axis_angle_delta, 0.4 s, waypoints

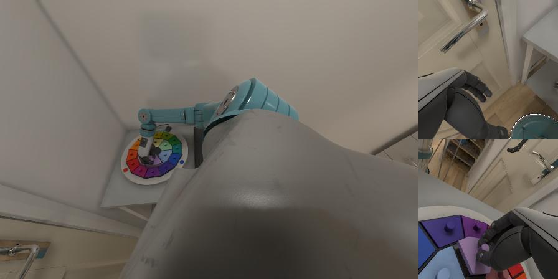R 435 -329 61, 0 0 -100, 8 100 0, 5, tips 16 36 124, 24 56 125, 7 56 125. L 312 109 172, -37 -30 -88, -87 -22 44, 60, tips 15 -9 124, 21 -84 125, 4 -84 125. Base. Head -73 52. Camera 57 -72 672, 18 -59 -78, -96 -29 0

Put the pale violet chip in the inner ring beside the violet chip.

right position: 0.0 -0.1 -0.6; rotation: -0.48 -0.45 -0.75 0.3; gripper: 0.0; thumb: 0.1 0.8 -0.2; index: -0.1 -0.5 -0.1; middle: 0.0 -0.3 -0.1
left position: 0.0 0.0 0.0; rotation: 0.70 0.71 -0.07 0.2; gripper: 6.0; thumb: 0.0 0.0 0.0; index: 0.0 0.0 0.0; middle: 0.0 0.0 0.0
base: 0.0 0.0 0.1
